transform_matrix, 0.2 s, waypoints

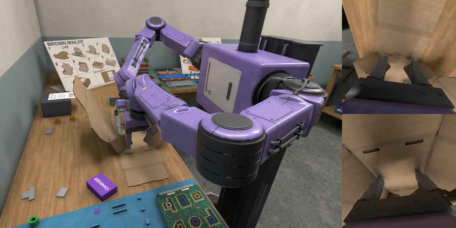R 410 -133 20, -2 48 -88, -100 -4 0, 86. L 403 -2 47, 1 -19 -98, 100 4 0, 59. Base. Camera 503 572 455, -31 -84 -45, -95 31 6
right matrix: 0.036 -0.999 -0.018 0.410 -0.879 -0.040 0.475 -0.133 -0.475 -0.002 -0.880 0.020; gripper: 0.086
left matrix: -0.037 0.999 0.010 0.403 0.980 0.038 -0.194 -0.002 -0.194 0.002 -0.981 0.047; gripper: 0.059
base: 0.000 0.000 0.000

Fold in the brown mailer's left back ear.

right matrix: 0.035 -0.999 -0.017 0.410 -0.882 -0.039 0.469 -0.134 -0.469 -0.001 -0.883 0.009; gripper: 0.085
left matrix: -0.034 0.999 0.008 0.405 0.984 0.034 -0.173 -0.033 -0.174 0.002 -0.985 0.028; gripper: 0.065
